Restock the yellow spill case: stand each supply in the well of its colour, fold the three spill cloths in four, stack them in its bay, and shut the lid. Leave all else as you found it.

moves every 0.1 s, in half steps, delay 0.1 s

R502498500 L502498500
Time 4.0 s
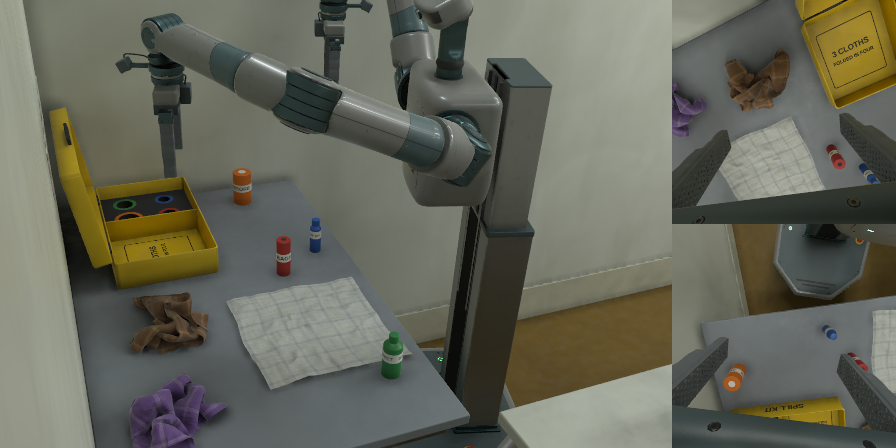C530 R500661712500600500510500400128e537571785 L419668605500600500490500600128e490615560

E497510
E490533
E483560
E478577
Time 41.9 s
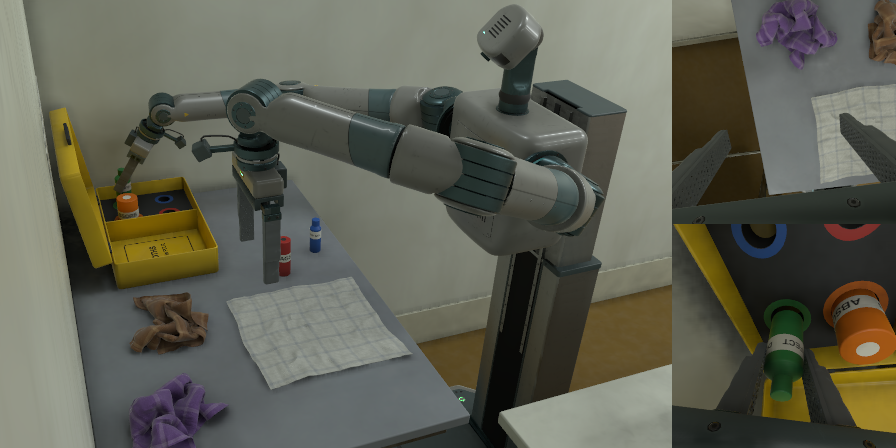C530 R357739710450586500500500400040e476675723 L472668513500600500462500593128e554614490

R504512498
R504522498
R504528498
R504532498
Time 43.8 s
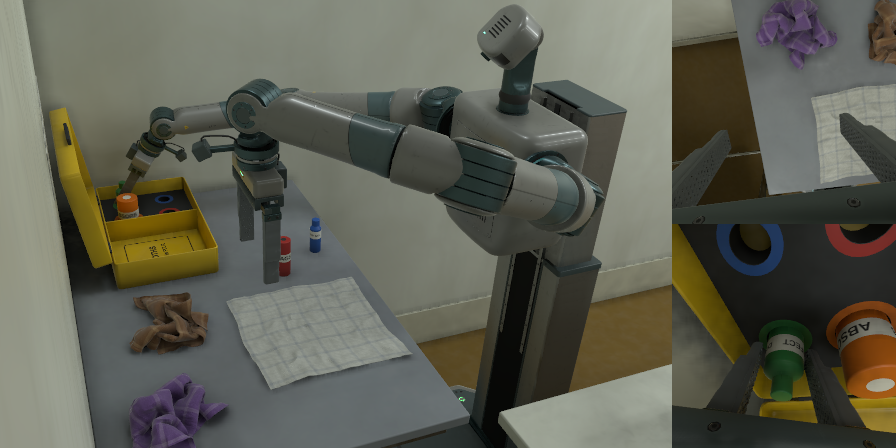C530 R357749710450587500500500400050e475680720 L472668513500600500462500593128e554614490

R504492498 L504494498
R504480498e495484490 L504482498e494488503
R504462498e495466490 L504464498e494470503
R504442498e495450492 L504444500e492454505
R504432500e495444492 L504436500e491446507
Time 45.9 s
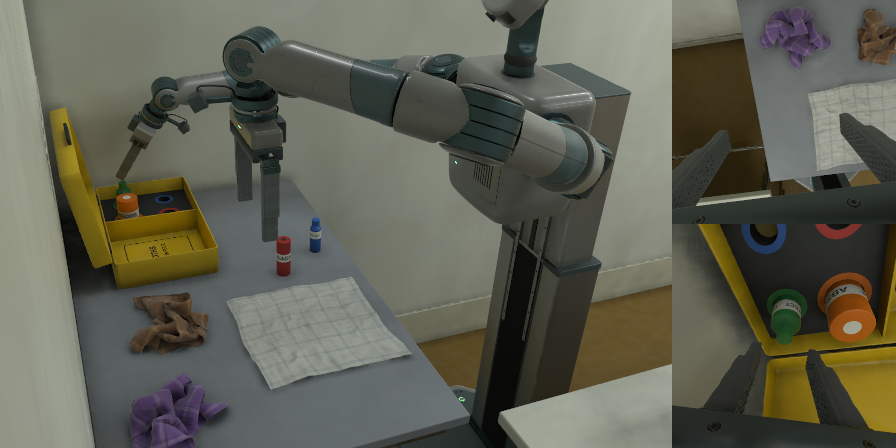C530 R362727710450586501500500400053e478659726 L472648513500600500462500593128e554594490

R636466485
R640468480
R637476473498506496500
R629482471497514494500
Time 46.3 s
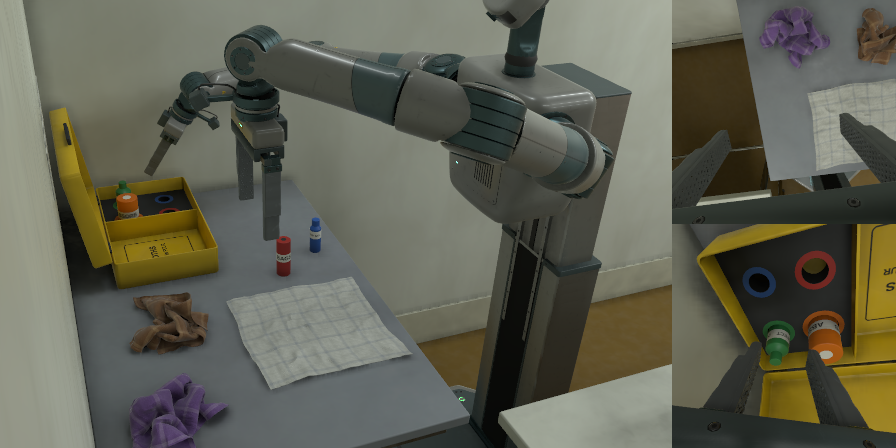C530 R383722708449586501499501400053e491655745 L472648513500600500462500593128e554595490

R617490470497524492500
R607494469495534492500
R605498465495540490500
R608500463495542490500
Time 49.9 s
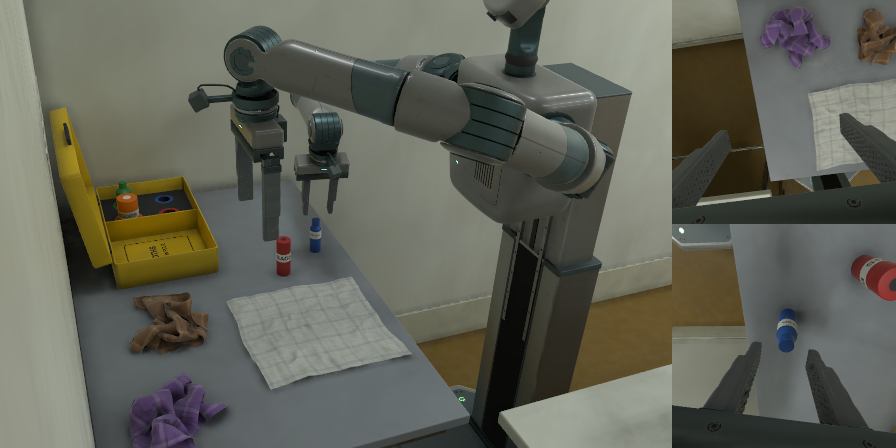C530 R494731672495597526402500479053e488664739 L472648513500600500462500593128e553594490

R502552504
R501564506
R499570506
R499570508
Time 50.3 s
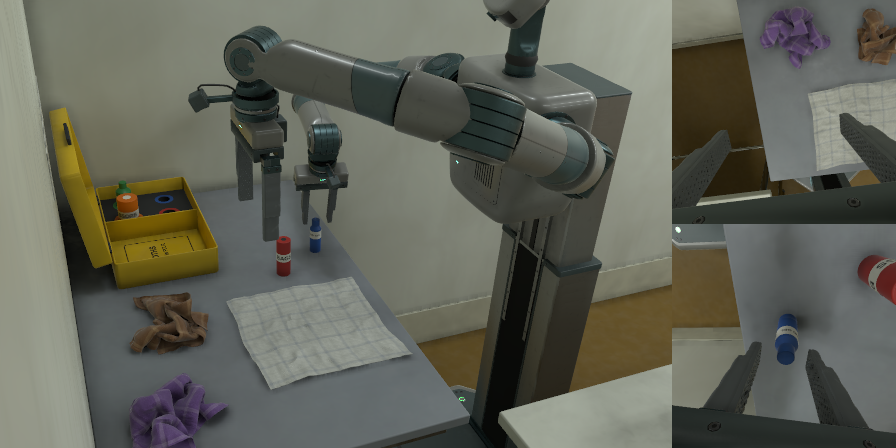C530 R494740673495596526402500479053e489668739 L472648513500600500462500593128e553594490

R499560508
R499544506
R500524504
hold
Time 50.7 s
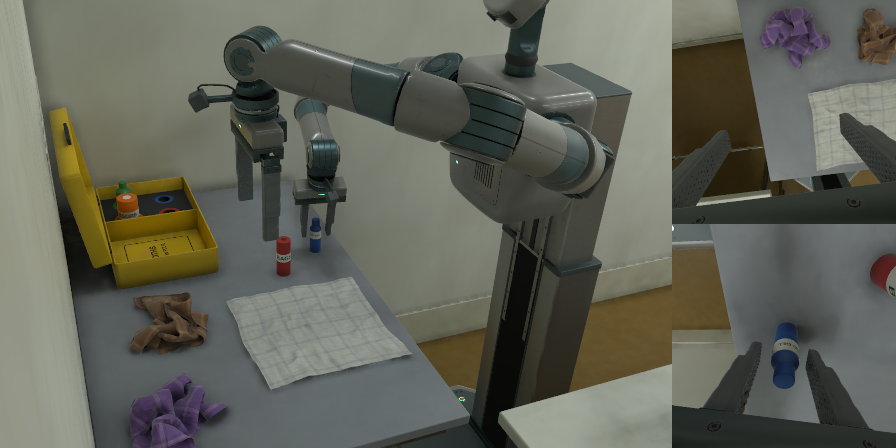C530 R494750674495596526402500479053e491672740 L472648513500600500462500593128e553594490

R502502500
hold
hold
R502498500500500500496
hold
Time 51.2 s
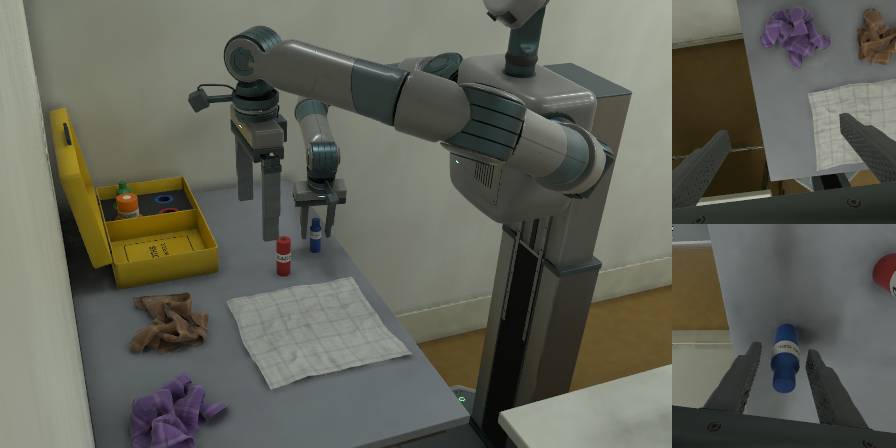C530 R494751674495596526402500479053e492672740 L472648513500600500462500593128e553594490

R502498500500500500496
hold
R502498498500500500496
hold
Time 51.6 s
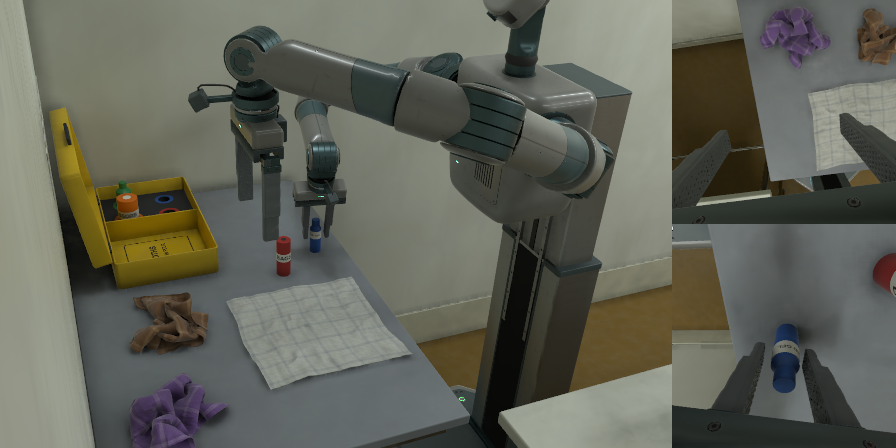C530 R494751674495597526402500479045e492672740 L472648513500600500462500593128e553594490

R502498498500500500496
hold
R502498500500500500496
hold
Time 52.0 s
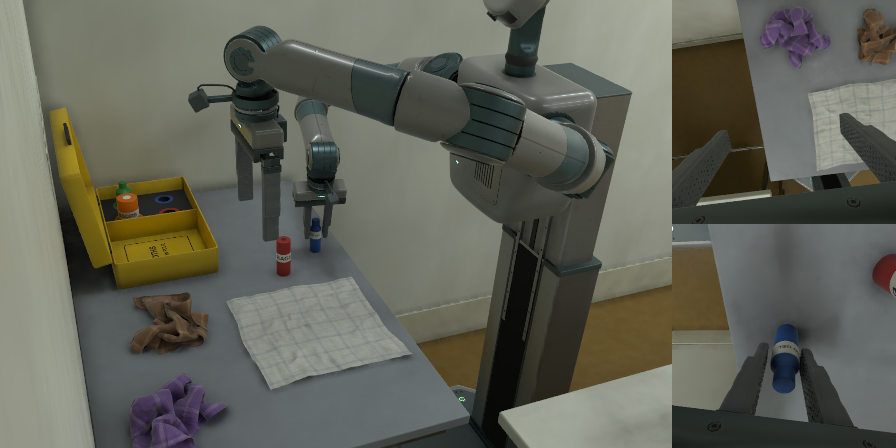C530 R494751674495597526402500479037e492672740 L472648513500600500462500593128e553594490

R502498500500500500496
hold
R502498500500500502496
hold
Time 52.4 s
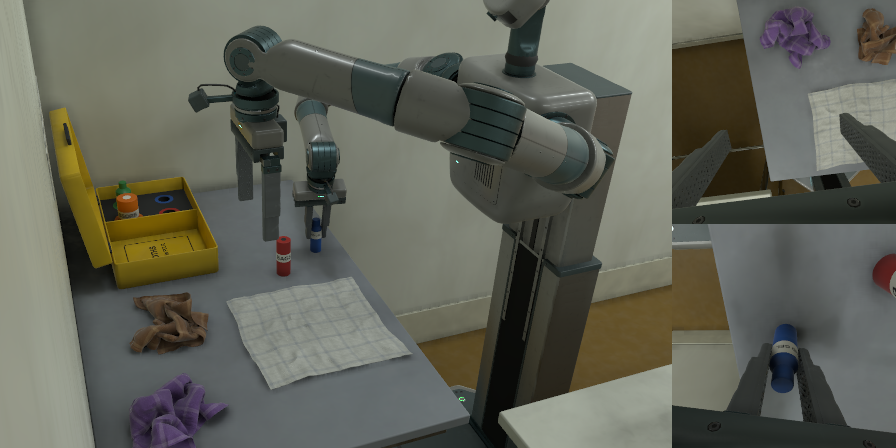C530 R494751674495597526402501479030e492672740 L472648513500600500462500593128e553594490

R502498500500500500496
hold
hold
hold
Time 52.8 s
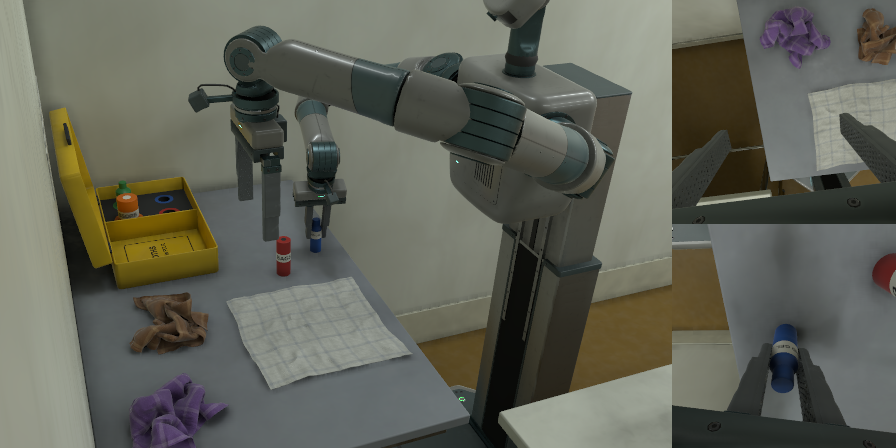C530 R494751674495597526402500479029e492672740 L472648513500600500462500593128e553594490

R494470501
R481442506
R467408511
R454392518
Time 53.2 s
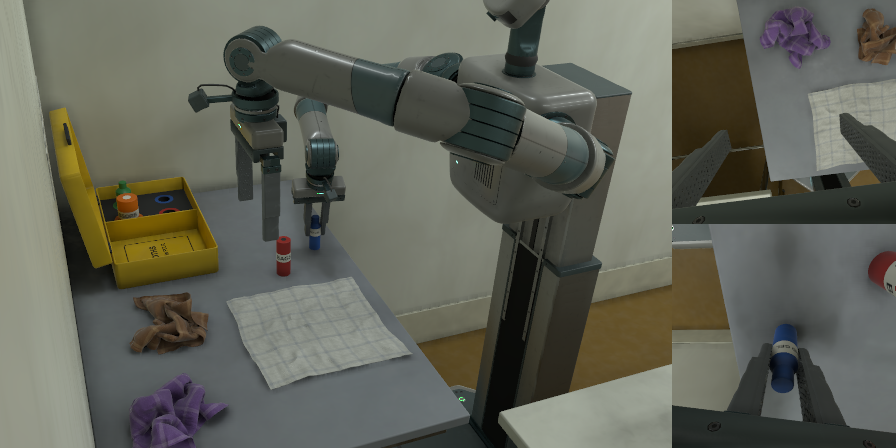C530 R492747674495597526402500479029e492670741 L472648513500600500462500593128e553594490

R435398533500494500500
R416418547500486500500
R400446562500480502500
R390466569500476502500e535456543
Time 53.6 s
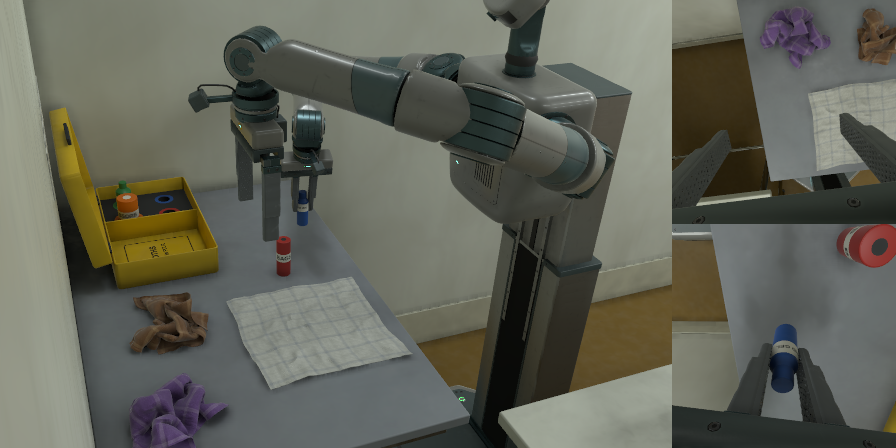C530 R482731679495597525403501477029e493660747 L472648513500600500462500593128e553594490

R385480573502474502500e531464537
R381484572502474502500
R381486572500474502500
R381484574500474502500
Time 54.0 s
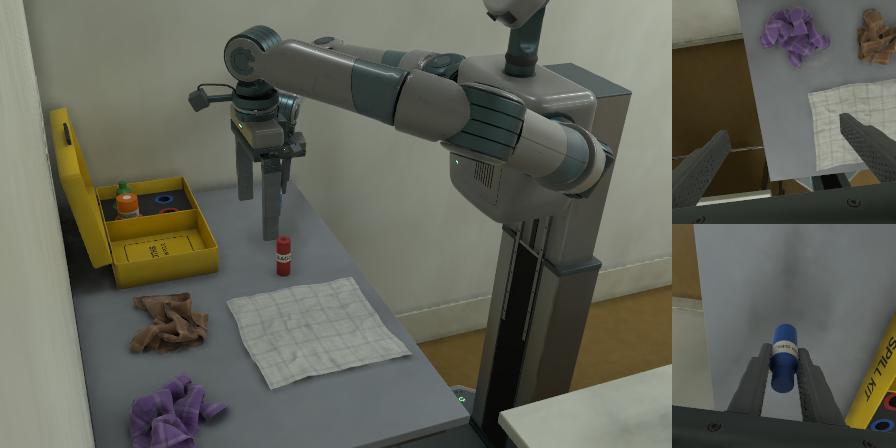C530 R464727690491597524407501463029e499654754 L472648513500600500462500593128e553594490

R381484574500472502500
R381484574502472504500
R381484572502472504500
R381484572502474504500 L504498498
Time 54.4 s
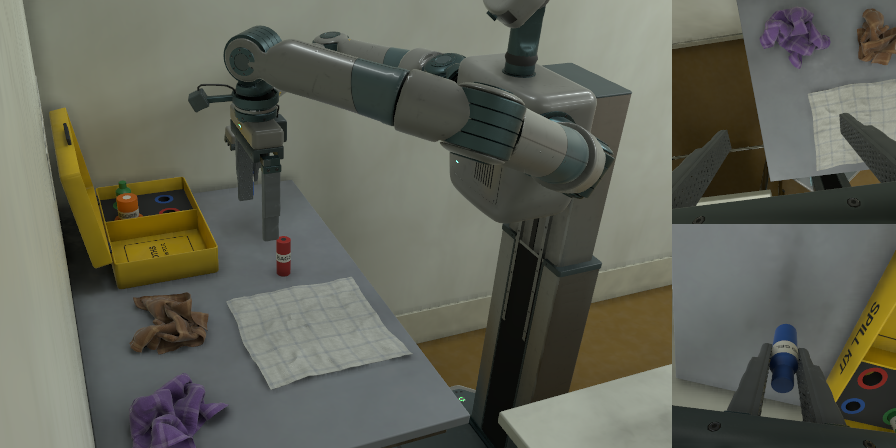C530 R444725703488597522414501450029e502651756 L472648513500600500462500593128e553594490

R382486570500472502500
R380488566500472502500
R375490558500476502500
R372494547502482502500e444506447
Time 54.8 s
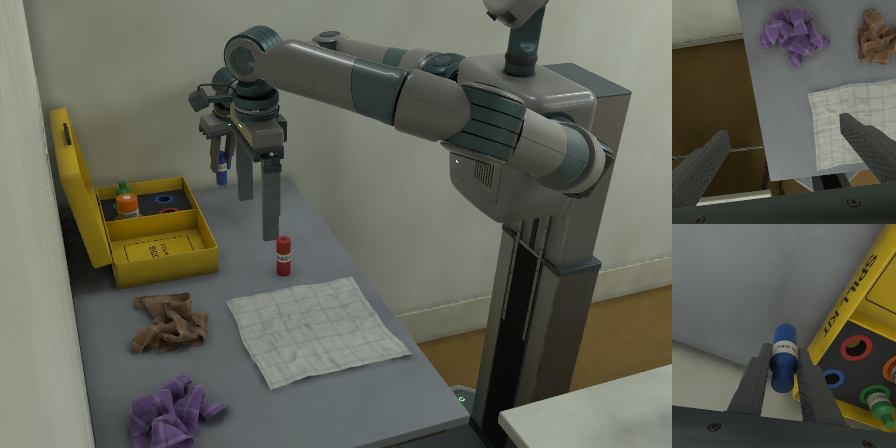C530 R424723715485597520422501437029e501651755 L472648513500600500462500593128e553594490

R367500531
R364506519
R367510507502498504500
R373514501
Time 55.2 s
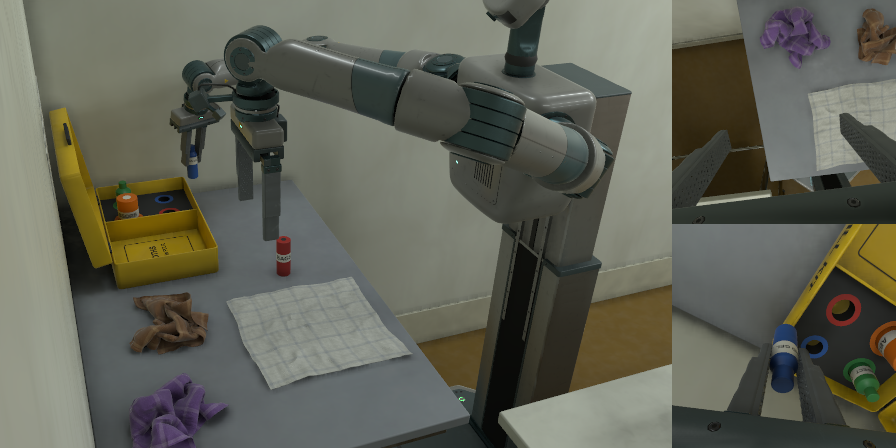C530 R402723722484597518428501431029e491652745 L472648513500600500462500593128e554595490

R404524498
R440536497
R474534496
R494522498
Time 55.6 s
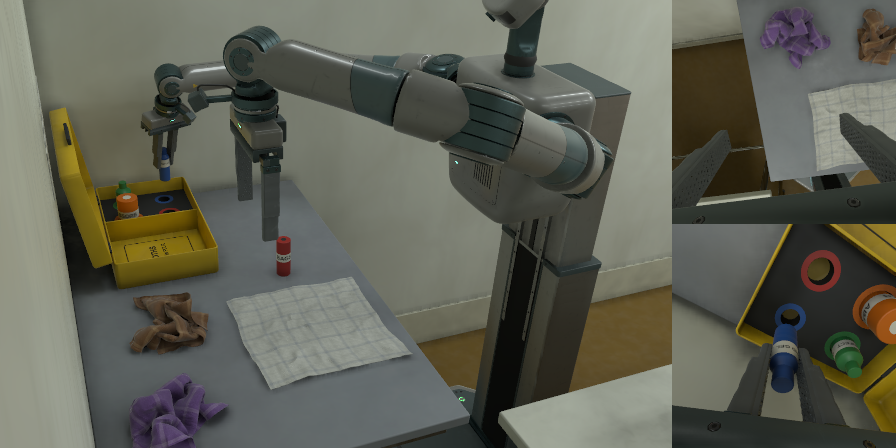C530 R384727722483597518428500431029e480655730 L472648513500600500462500593128e554594490

hold
hold
hold
hold
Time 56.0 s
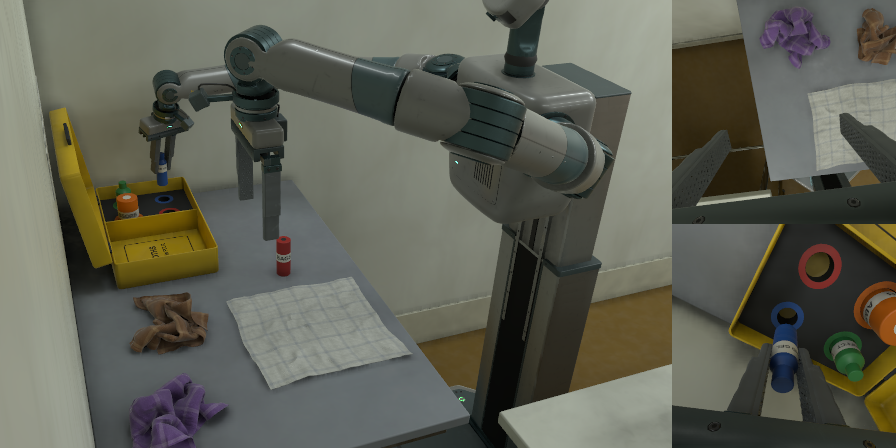C530 R383730723482597519428500431029e479656728 L472648513500600500462500593128e554594490

hold
R504496496
R504496496
R504496496
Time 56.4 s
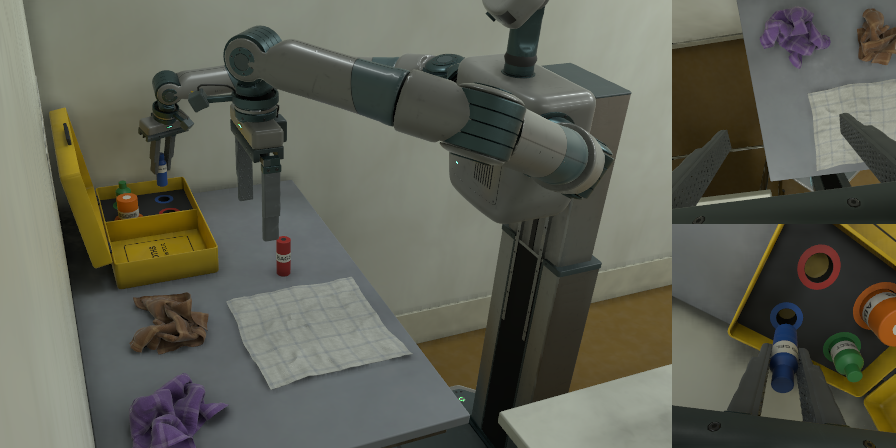C530 R383731722482597519428500431029e479656728 L472648513500600500462500593128e554594490

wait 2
R504508498
R504520498
R504536498
R504544498
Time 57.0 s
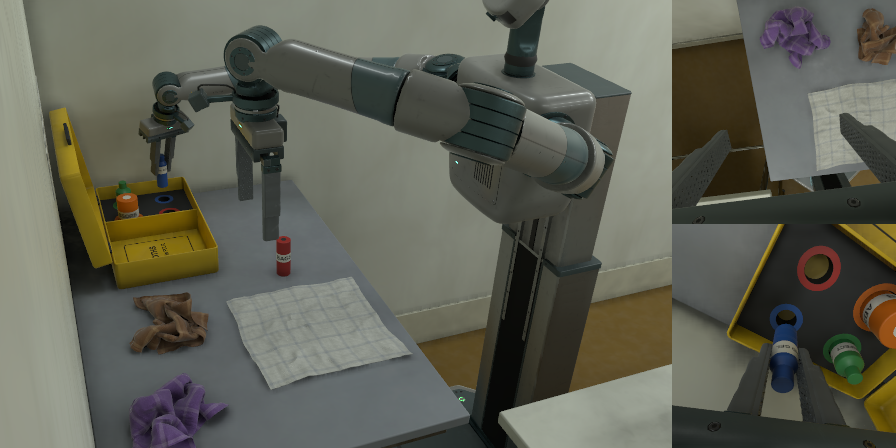C530 R383732722482597519428500431029e479657728 L472648513500600500462500593128e554594490

R504540498
R504532498
hold
R504506498
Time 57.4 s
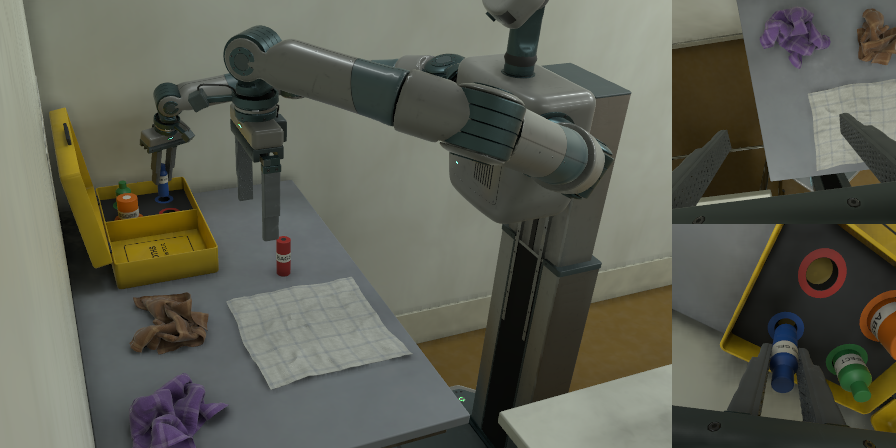C530 R383739722482597519428500431029e479660727 L472648513500600500462500593128e554594490

hold
hold
hold
R502504500
R502512500
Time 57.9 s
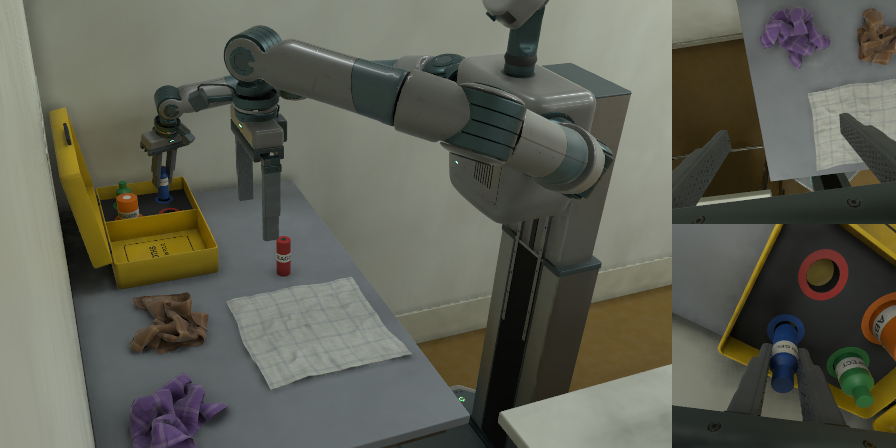C530 R384741722482597519428500431029e479661727 L472648513500600500462500593128e554594490

R502522500
R504528500
R504532500
R504530498
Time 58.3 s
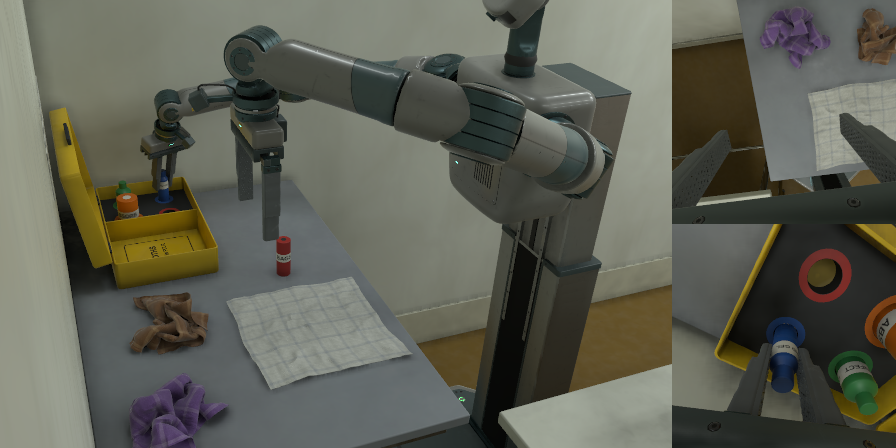C530 R383744722482597518428500431029e478662725 L472648513500600500462500593128e554594490

R502526498
R502518500
R504510500
hold
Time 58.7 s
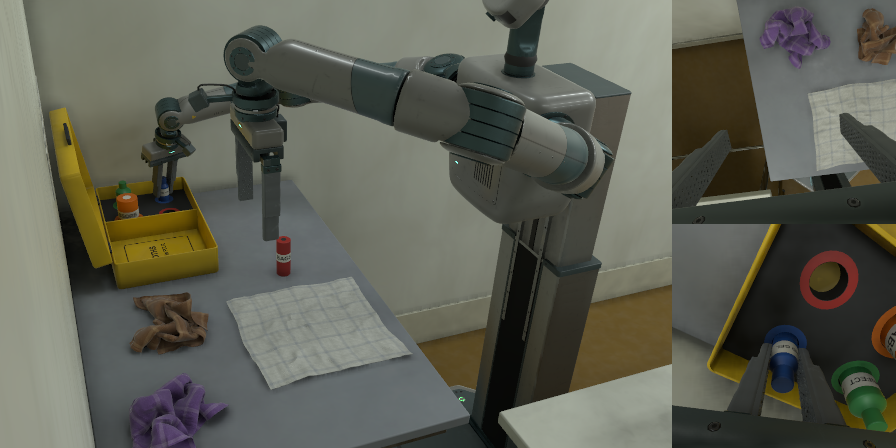C530 R383749722482597518428500431029e478665724 L472648513500600500462500593128e554594490

hold
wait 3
R502494500
hold
hold
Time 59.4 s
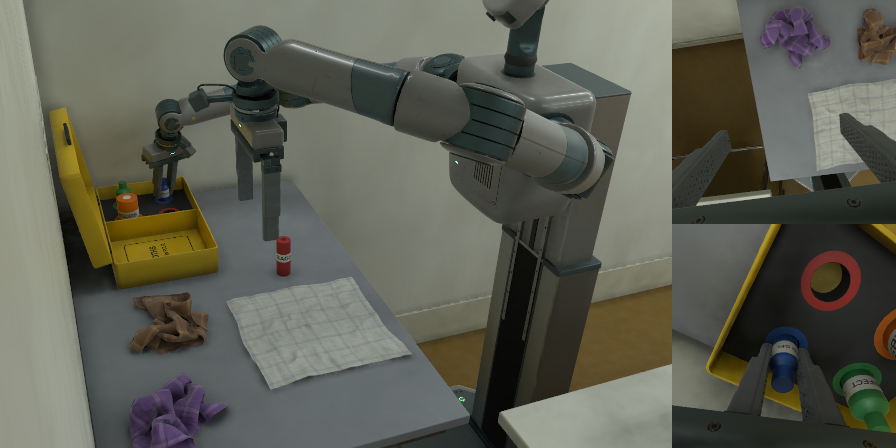C530 R383750722482597519428500431029e478665724 L472648513500600500462500593128e554594490

hold
R504496500502500500526
hold
hold
hold
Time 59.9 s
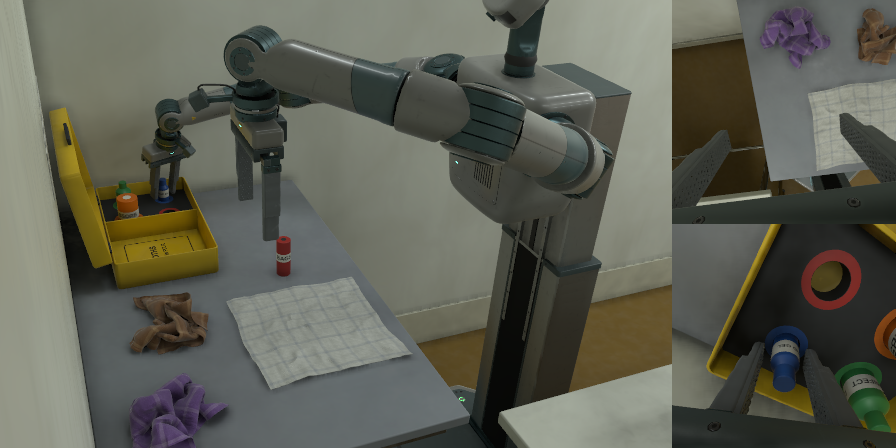C530 R383750722482597519428500431055e478665724 L472648513500600500462500593128e554594490

hold
hold
hold
R506468495
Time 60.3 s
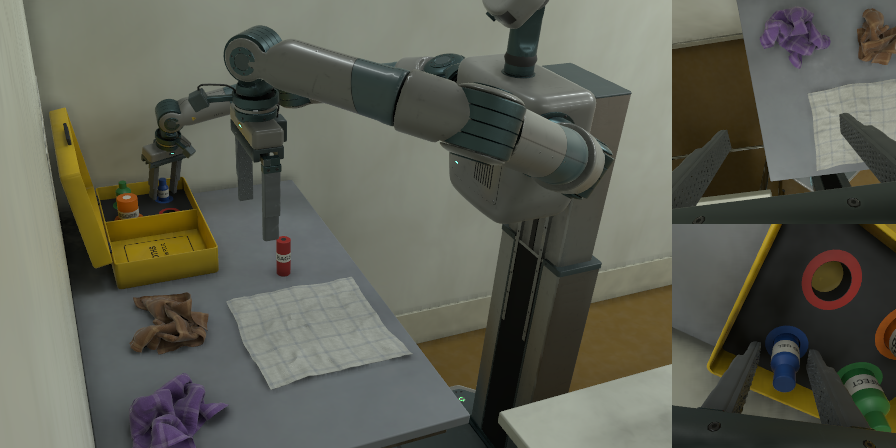C530 R383750722482597519428501431055e478665723 L472648513500600500462500593128e554594490

R511438491
R519402484
R530386476
R552398458498498500500
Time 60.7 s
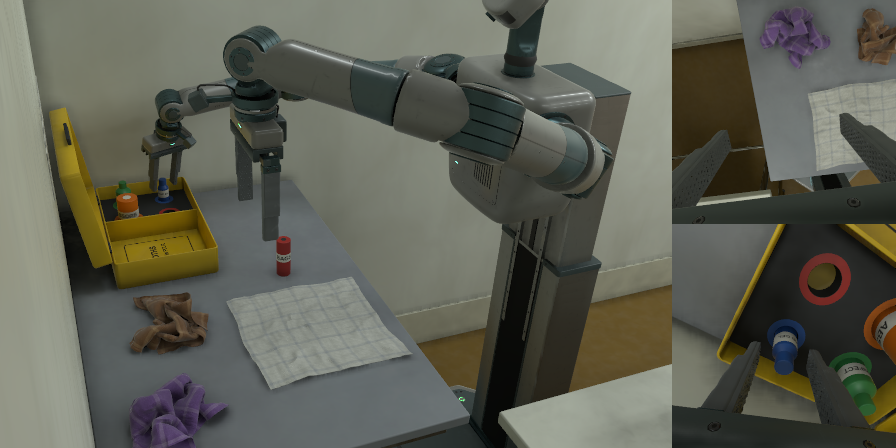C530 R385740721482596519428500431055e479661727 L472648513500600500462500593128e554594490

R573424440498496500500
R595458424
R605478417500494498500
R610490411500494498500
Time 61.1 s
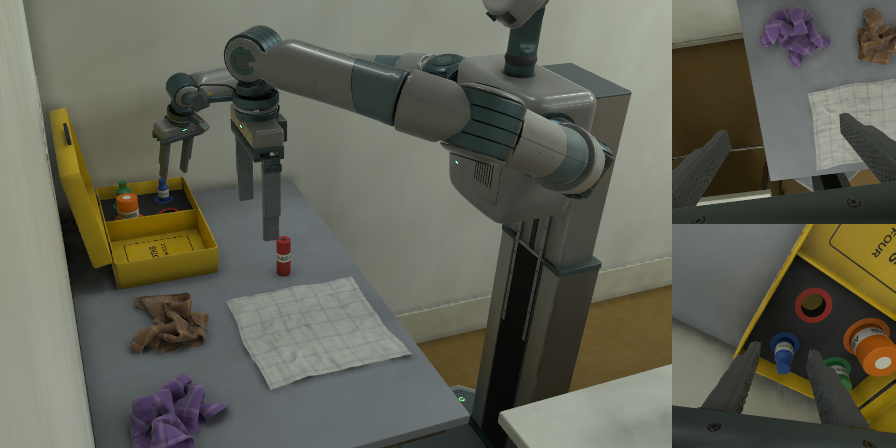C530 R396728711481596519429499430055e484655737 L472648513500600500462500593128e554594490

R612492411500494498500
R612494411498494498500
R612494411498494498500
R612494411498494498500
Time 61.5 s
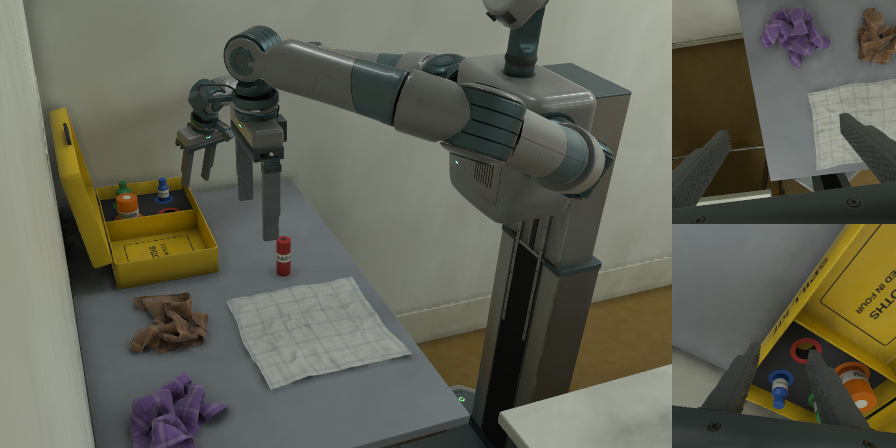C530 R414727697480596518432500427055e489655743 L472648513500600500462500593128e554595490

R612494409500494498500
R612494409500494498500e489500487
R612494409500494498500
R612494409498494498500
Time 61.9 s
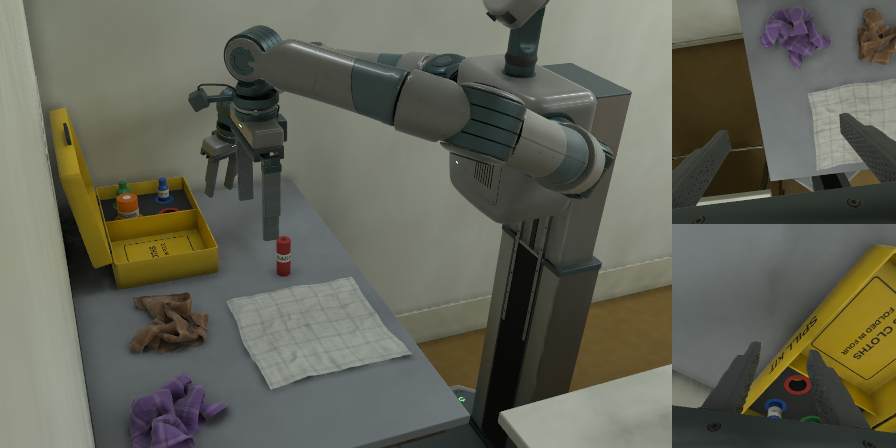C530 R431726683479596518434500425055e490655744 L472648513500600500462500593128e553594490

R612494409498494496500
R610496409500494496500
R610500409500494498500
R608506409
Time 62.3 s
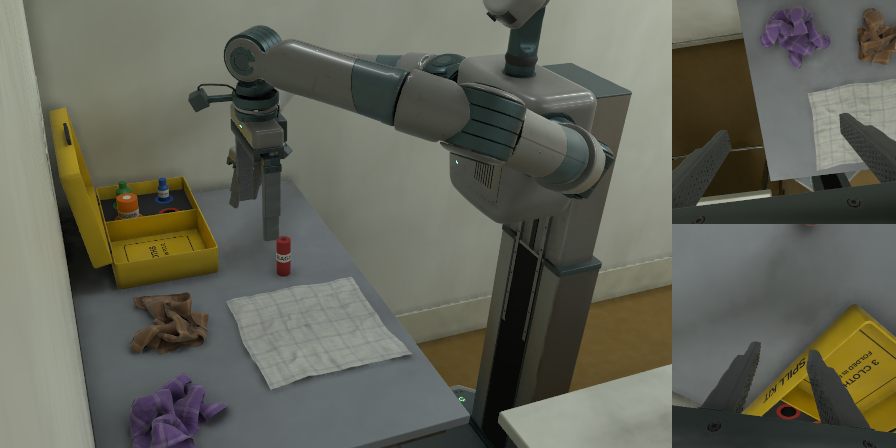C530 R449725668479596517437500422055e487656740 L472648513500600500462500593128e553595490

R606512409
R604520406
R598526410e456538406
R583524423e459522412
